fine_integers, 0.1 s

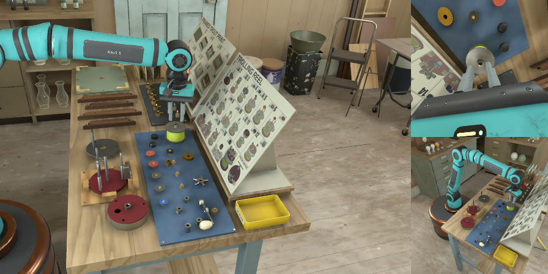R 736 -310 87, 0 0 -100, -77 64 0, 28. Camera 113 -1252 742, 53 65 -54, 80 -60 6
73624,-31048,8726,13258,-28478,-45,2801

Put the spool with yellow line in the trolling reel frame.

73573,-30859,6973,13259,-28485,-33,2801
